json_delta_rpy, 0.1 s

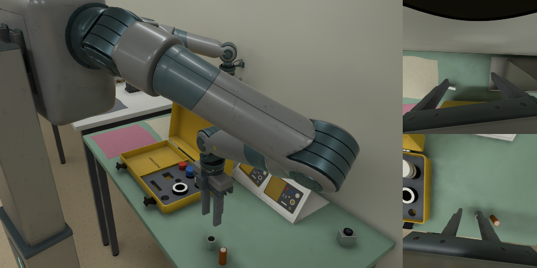R 273 -318 83, 0 0 -100, -19 -98 0, 46. L 722 28 176, 0 0 -100, 0 -100 0, 128. Base. Camera -258 -808 743, 62 63 -47, 71 -70 1

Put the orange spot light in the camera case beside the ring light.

{"right": {"position": {"x": -8.3, "y": -15.8, "z": -0.2}}}
